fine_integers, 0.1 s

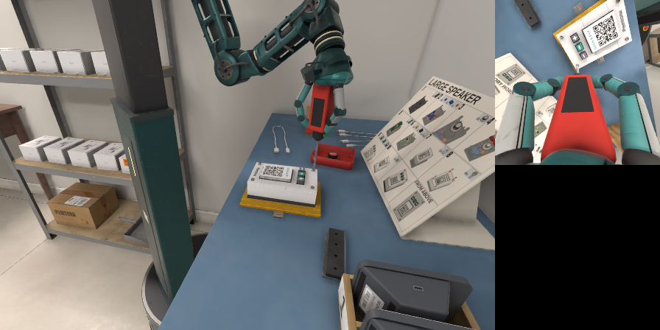R 186 -393 1041, -2 0 -100, 33 94 -1, 37, tips 0 -29 151, 26 15 151, -18 10 151. Base. Camera -290 -746 1239, 52 71 -48, 81 -59 0
18612,-39300,104129,-5249,-30781,84,3701,0,-2930,15142,2613,1509,15089,-1813,1047,15082,0,0,0

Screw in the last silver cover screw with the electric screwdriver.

18559,-39256,103331,-5564,-30730,-60,2260,0,295,13476,-1084,-789,12613,1555,-1135,12316,3,0,-2
